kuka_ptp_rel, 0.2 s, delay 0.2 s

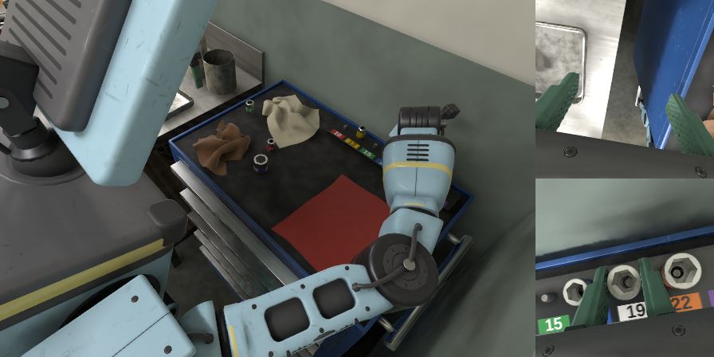R joints 110 28 -78 59 64 -68 32, 759 -254 201, 56 0 -83, 0 -100 0, 29. L joints 111 59 -69 98 89 -106 36, 507 361 243, 5 0 -100, -4 -100 0, 88. Torso joints 436. Base. Camera 117 -381 761, 44 45 -78, 73 -69 1

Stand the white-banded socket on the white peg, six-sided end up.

R: PTP_REL {A1 -0.64, A2 -0.04, A3 -0.05, A4 -0.06, A5 -0.36, A6 0.58, A7 0.15}
R: GRIP(0.0)
